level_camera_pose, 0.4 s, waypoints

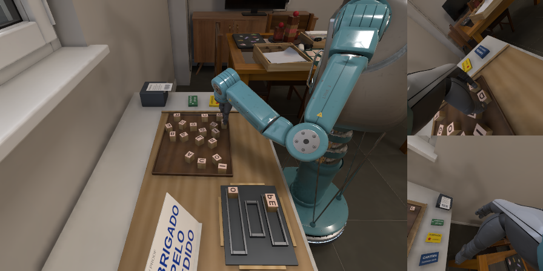R 120 106 927, 0 100 0, -84 0 54, 96, tips 15 -12 123, 21 106 124, 4 106 125. L 79 491 707, 1 100 -1, 3 -1 -100, 26, tips 15 -19 125, 15 -75 126, 6 -44 74. Base. Camera 555, 0 64 77, 100 1 0
R530527482500600500416500554096t500500500i500500500m500500500 L520623427501600499503499400026t500500500i500500500m500500500 B500500500

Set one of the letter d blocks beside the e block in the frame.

L520625427501600500503500400021t500495500i500504500
